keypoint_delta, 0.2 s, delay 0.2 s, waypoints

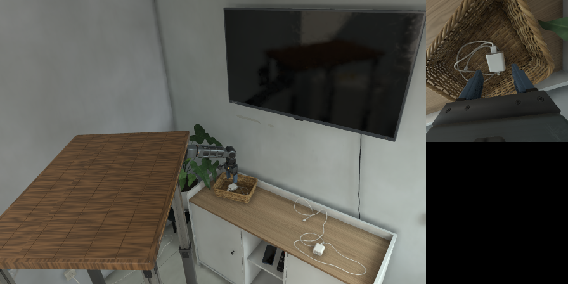R 27 1323 1742, 0 100 0, -60 0 80, 63. Camera 1420, -4 50 86, 100 8 0

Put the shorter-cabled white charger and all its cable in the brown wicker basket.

R500411475501500499501500499
